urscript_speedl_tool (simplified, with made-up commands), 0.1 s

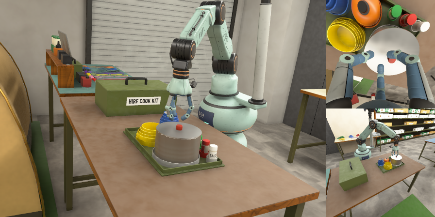R 83 329 1037, 1 100 0, 31 0 -95, 35, tips 0 -26 145, 22 13 145, -22 13 145. Base. Camera 490, 3 28 96, 100 -9 0

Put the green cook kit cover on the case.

speedl(in_tool([0.001, -0.224, -0.028, 0.02, 0.02, -0.03]), a=5)
rq_move(168)
set_thumb([0.000, -0.012, 0.007])
set_index([0.000, 0.000, 0.000])
set_middle([0.000, 0.000, 0.000])
set_base([0.000, 0.000, 0.00])
